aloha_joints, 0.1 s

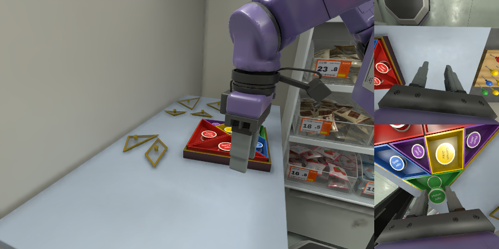R joints 143 1 31 114 138 45 -13, 418 -69 84, 0 -1 -100, 79 -62 0, 43. L joints 167 50 5 120 -38 -75 40, 420 340 153, 0 0 -100, 18 98 0, 41. Torso joints 726. Base. Camera 402 675 355, 32 -86 -40, -93 -36 1
[2.917, 0.878, 0.090, 2.101, -0.668, -1.303, 0.700, 0.44, 2.503, 0.010, 0.543, 1.984, 2.401, 0.785, -0.225, 0.46, 0.726, 0.000, 0.000, 0.000]

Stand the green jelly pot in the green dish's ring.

[2.919, 0.878, 0.089, 2.102, -0.667, -1.304, 0.701, 0.44, 2.468, -0.022, 0.556, 1.951, 2.406, 0.766, -0.179, 0.43, 0.726, 0.000, 0.000, 0.000]
